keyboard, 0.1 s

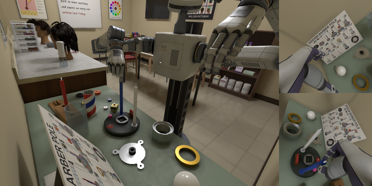R -81 246 652, 0 100 -3, 16 -3 -99, 8, tips 22 30 124, 16 62 125, 7 45 69, -10 41 61, -22 41 55. L 207 87 367, 0 100 0, 80 0 60, 96, tips 15 12 123, 21 -106 124, 4 -106 125, -13 -107 122, -28 -104 102. Base. Camera 470, 2 44 90, 100 -5 0

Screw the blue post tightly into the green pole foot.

R> x1 thumb -5 2 0 index 6 -2 0
